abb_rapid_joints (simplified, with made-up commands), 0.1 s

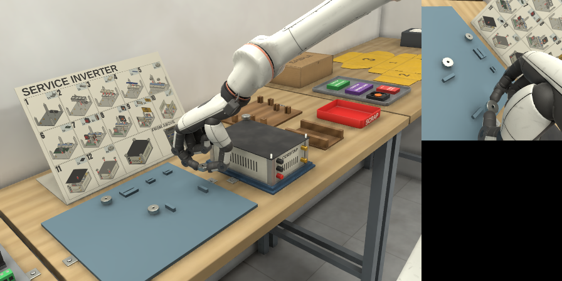R joints -12 7 116 -3 23 -11, 626 147 53, 1 -1 -100, 97 25 1, 7, tips 24 45 154, 25 85 156, 9 61 91, -14 58 81, -31 58 74. Torso joints 425. Base. Camera 59 753 512, 60 -68 -42, -77 -64 -7
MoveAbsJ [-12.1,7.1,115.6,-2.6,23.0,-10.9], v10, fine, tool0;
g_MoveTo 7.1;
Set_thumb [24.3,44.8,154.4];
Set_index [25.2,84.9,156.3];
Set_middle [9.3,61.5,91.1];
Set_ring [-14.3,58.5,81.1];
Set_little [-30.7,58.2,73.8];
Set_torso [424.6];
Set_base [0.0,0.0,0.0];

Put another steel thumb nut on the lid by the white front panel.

MoveAbsJ [-7.9,3.0,118.2,12.9,27.6,-36.0], v800, fine, tool0;
g_MoveTo 0.0;
Set_thumb [25.4,52.3,151.7];
Set_index [26.5,78.7,153.8];
Set_middle [9.3,62.9,89.6];
Set_ring [-14.3,60.3,79.4];
Set_little [-30.2,58.4,72.9];
